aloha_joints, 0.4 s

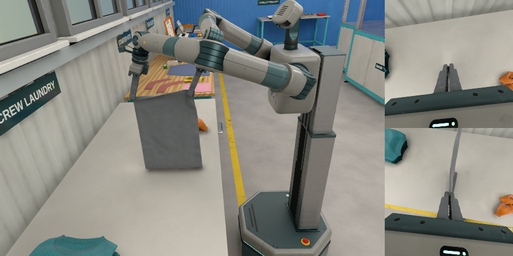R joints 122 -4 -93 97 95 -80 100, 536 184 1215, 43 9 -90, 5 -100 -8, 4. L joints 117 26 -108 69 104 -76 41, 800 189 1215, 34 -7 -94, -2 -100 6, 6. Torso joints 738. Base. Camera 440 1348 1632, 7 -89 -46, -100 -5 -6
[2.041, 0.449, -1.882, 1.204, 1.816, -1.327, 0.712, 0.04, 2.136, -0.064, -1.627, 1.685, 1.657, -1.401, 1.740, 0.03, 0.738, 0.000, 0.000, 0.000]

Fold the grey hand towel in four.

[2.036, 0.462, -1.883, 1.220, 1.803, -1.312, 0.716, 0.05, 2.129, -0.075, -1.631, 1.681, 1.650, -1.396, 1.748, 0.00, 0.738, 0.000, 0.000, 0.000]
